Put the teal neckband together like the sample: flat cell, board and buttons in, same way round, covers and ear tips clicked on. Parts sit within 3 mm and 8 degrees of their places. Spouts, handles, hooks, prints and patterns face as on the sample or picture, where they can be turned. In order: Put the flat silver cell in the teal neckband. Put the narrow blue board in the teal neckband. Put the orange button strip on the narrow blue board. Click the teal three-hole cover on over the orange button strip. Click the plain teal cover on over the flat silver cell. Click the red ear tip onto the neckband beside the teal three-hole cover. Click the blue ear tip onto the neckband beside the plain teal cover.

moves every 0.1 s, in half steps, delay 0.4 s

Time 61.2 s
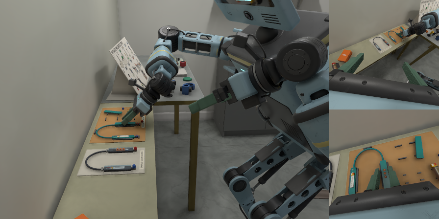C523 R457620494430571494491499600023e503550568 L524558396436559549566510575110e602585343

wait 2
R500498500500500500495
hold
R500496500
R500494500
hold
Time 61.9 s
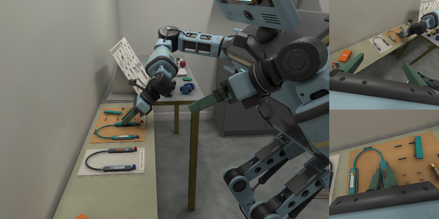C523 R457620494430571495491499600018e503550568 L524558396436559549566510574110e602585343

hold
hold
R500504500500500500490
R500508500500500500510
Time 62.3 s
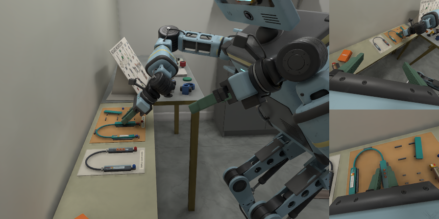C523 R457620494430571495491498600018e503550568 L524558396436559549566510575110e602585343

R500508500500500500506
hold
R500500500
hold
hold
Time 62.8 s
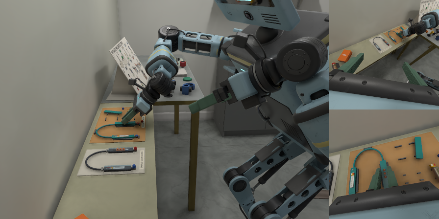C523 R457620494430571495491499600018e503550568 L524558396436559549566510574110e602585343

R500486500
R499472502500502500500
R491460516500506500503
R480458533499510502500
R468474554499516502500e514484529
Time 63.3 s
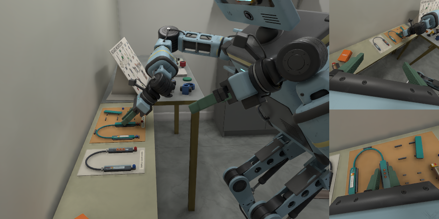C523 R457620494430571495491499600023e503550568 L524558396436559549566510574110e602585343

R457492571499520502500e513494531
R452502578502524501500
R454506578502524501500
R456504573499522502500
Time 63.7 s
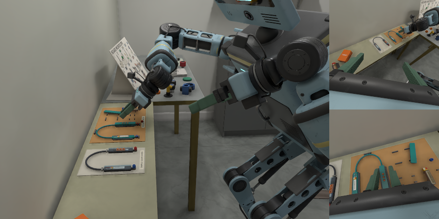C523 R455613498429570497495499600026e504547571 L524558396436559549566510574110e602585343

R461506564499518502500
R476516540501512503500
R491524518
R499516504
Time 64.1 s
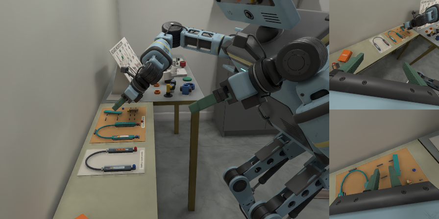C523 R445612513429570510511498599026e507547578 L524558396436559549566510575110e602584343

hold
hold
R501512498
R501522498
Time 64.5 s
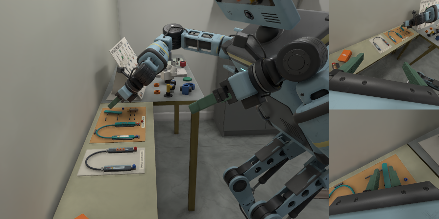C523 R440616523429569516521498598026e508550581 L524558396436559549566510575110e602584343

R498522499e495506491
R498518499e497498492
R500510500e498500495
Re500502500
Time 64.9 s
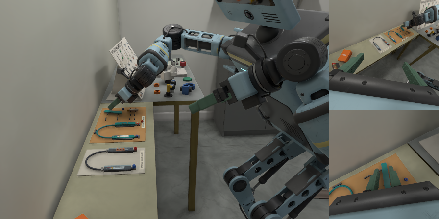C523 R440617523429569516521498598026e508550580 L524558396436559549566510574110e602584343

hold
hold
hold
R500500500500500500474
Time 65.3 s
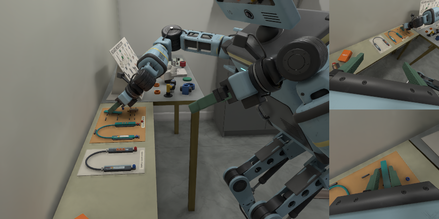C523 R440620523429568516521498598026e507551579 L524558396436559549566510575110e602584343

hold
hold
hold
hold
hold
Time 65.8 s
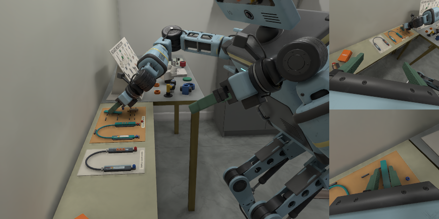C523 R440621523429569516520498598026e507551579 L524558396436559549566510574110e602584343

R500486500
R501470496
R508456480500498500500
R516454459500494500500
R524472434500490500500
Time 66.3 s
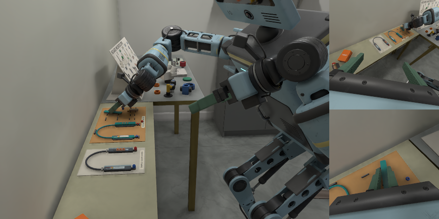C523 R440621523429569516520498598017e507551579 L524558396436559549566510575110e602584343

R530490415500486500500e481488451
R532502409501486498500e479490440
R532504409500486500500
R533504408500484500500
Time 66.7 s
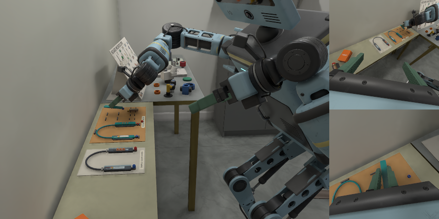C523 R442612517428568514518498598017e507548579 L524558396436559549566510574110e602584343

R533504408500484500500
R531504407498486499500
R533506407498486499500e490498429
R529508417500486500500e493502432
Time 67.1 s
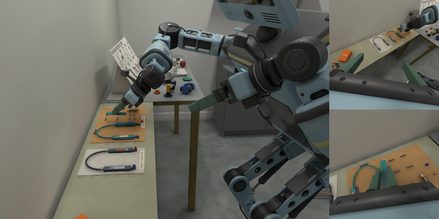C523 R449612497428569506507498600017e503546567 L524558396436559549566510575110e602584343

R526512429500488500500e494510444
R515522457500492500500
R505526483
R501518496
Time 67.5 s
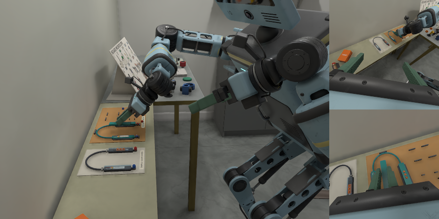C523 R456613477428569498496499600017e500547553 L524558396436559549566510575110e602584343

R500508500
hold
hold
R500504500
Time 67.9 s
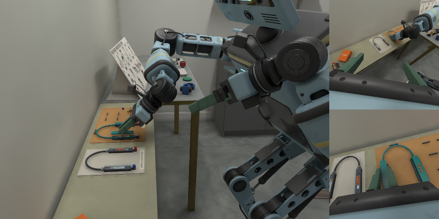C523 R459618469428569495491498600017e499550544 L524558396436559549566510574110e602585343

R502508501
R502510501501498498500
R500510500501498498510
R500506500500500500507
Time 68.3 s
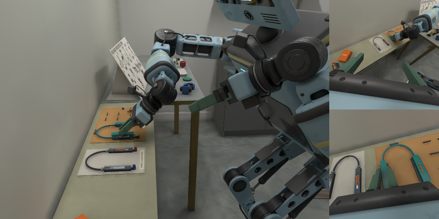C523 R459618469428569495491498600017e499550544 L524558396436559549566510575110e602585343

hold
hold
hold
R501492498
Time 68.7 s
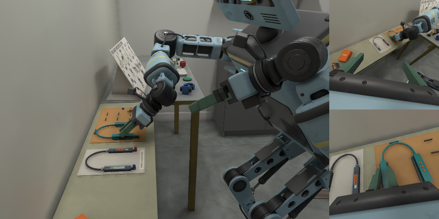C523 R459620469428570494490498600025e499551544 L524558396436559549566510575110e602585343

R501486498500500500485
hold
hold
R499500502
hold
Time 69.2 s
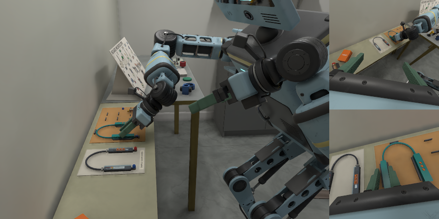C523 R460619469428569494491498600018e499551544 L524558396436559549566510575110e602585343

R500506500
R500516500
R499526502
R500530504
R501540507
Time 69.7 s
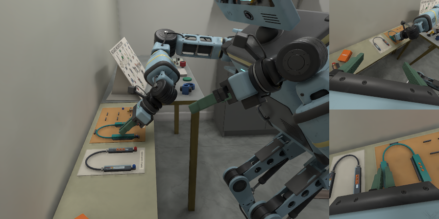C523 R460618469428569494491498600008e499550544 L524558396436559549566510574110e602585343

R501550507
R501552507
hold
R496504500501500498500
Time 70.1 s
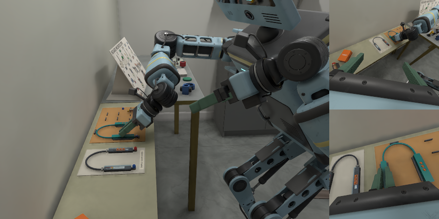C523 R459620469426567494491499600008e498552544 L524558396436558549566510574110e602584343

hold
hold
hold
hold
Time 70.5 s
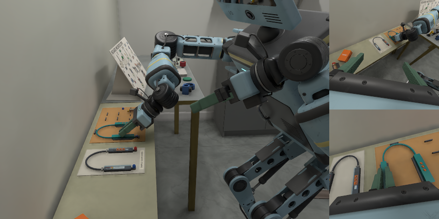C523 R459620469425566493491499600008e498553544 L525558396435558549566510575110e602585343

R500498500
R500492500
R500490500
hold
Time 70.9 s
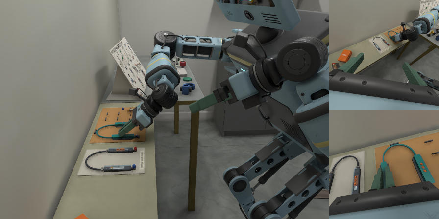C523 R459620469425566494491499600008e498553544 L524558396436559549566510574110e602585343

hold
hold
R500500500501500498500
R503500499500500496500
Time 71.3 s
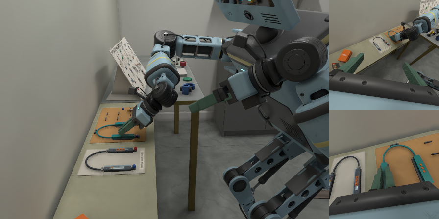C523 R459619469425566494491499600008e498552544 L524558396436559549566510574110e602585343

R504500500500500494500
R504502500502500494515
hold
hold
hold
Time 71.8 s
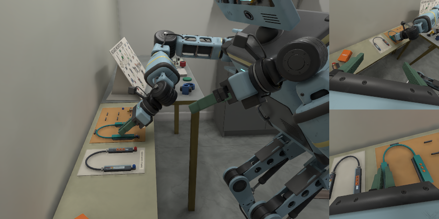C523 R459619469427568494491499600008e498552544 L524558396436559549566510575110e602585343

hold
R500506500
R500512500
hold
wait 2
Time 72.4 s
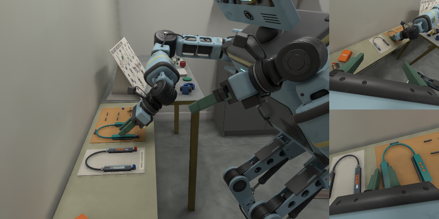C523 R459619469428569494491499600023e498552544 L524558396436559549566510575110e602585343

R500500500500500500490
hold
hold
hold
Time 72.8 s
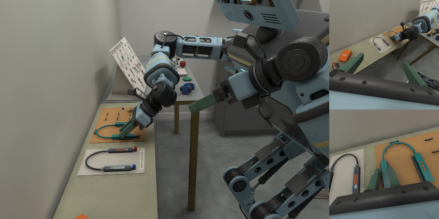C523 R459620469428569494491498600023e498553544 L524558396436559549566510575110e602585343

R500500500500500500495
R500498500
R500496500
R500494500
hold
R500498500
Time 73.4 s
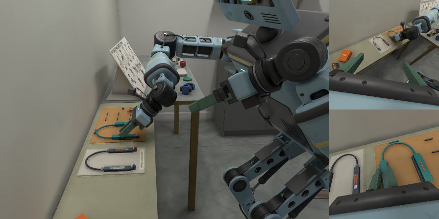C523 R459620469428569494491498600017e498552544 L524558396436559549566510574110e602585343

hold
hold
R500504500500500500490
R500508500500500500510
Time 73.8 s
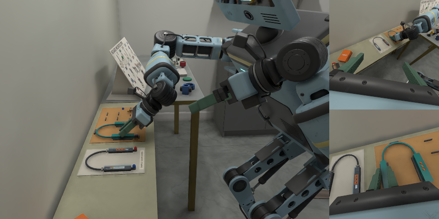C523 R459619469428569494491498600017e498552544 L524558396436559549566510575110e602585343

R500506500500500500506
hold
hold
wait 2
R500486500
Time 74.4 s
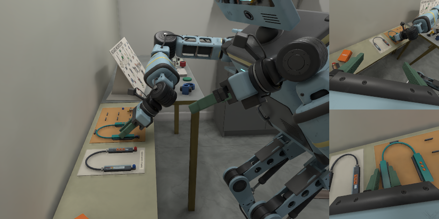C523 R459620469428569494491498600023e498553544 L524558396436559549566510575110e602585343

R503472503500498500495
R511460522499496497500
R520460542499494497500
R528476565501490496500e512476578
R535498581502486494500e519484594
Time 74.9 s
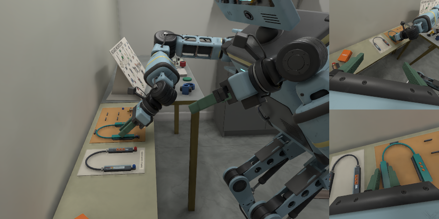C523 R459618469428569494491499600023e498552544 L524558396436559549566510575110e602585343

R537506586500486494500e525490605
R539508587500486494500
R537512579502486494500
R531514568501488496500
